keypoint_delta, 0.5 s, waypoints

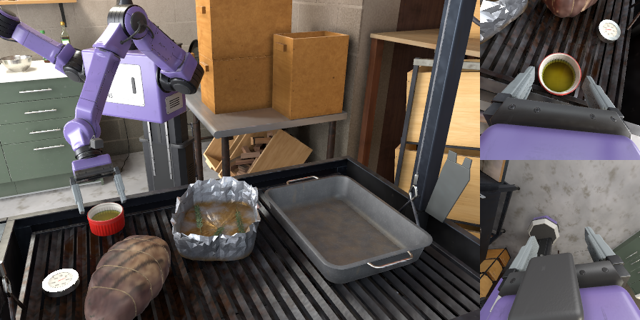R -933 239 1184, 0 100 0, -91 0 42, 94. L -365 515 877, 34 73 -59, -87 0 -49, 94. Camera 578, -1 41 91, 100 2 0

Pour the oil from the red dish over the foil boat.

R500500500 L514530475499501500499501500
